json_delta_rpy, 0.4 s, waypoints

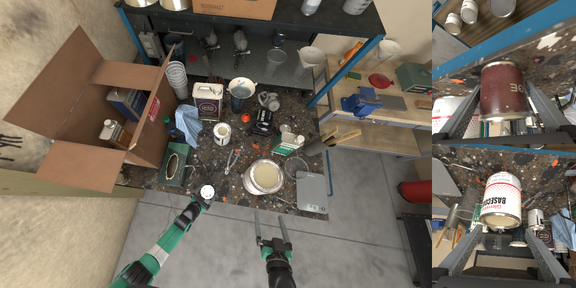R 229 -200 274, 76 0 -64, 0 100 0, 80. L 299 57 30, 67 -32 -68, 43 90 0, 80. Base. Head 10 69. Camera 255 10 893, 36 6 -93, 17 -98 0

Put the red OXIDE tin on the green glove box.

{"right": {"position": {"x": -0.3, "y": -0.3, "z": 0.0}}, "left": {"position": {"x": -0.1, "y": 0.1, "z": 0.0}, "grip": 0.77}, "base": {"forward": 0.1, "left": 0.1, "turn_left": 0.0}}
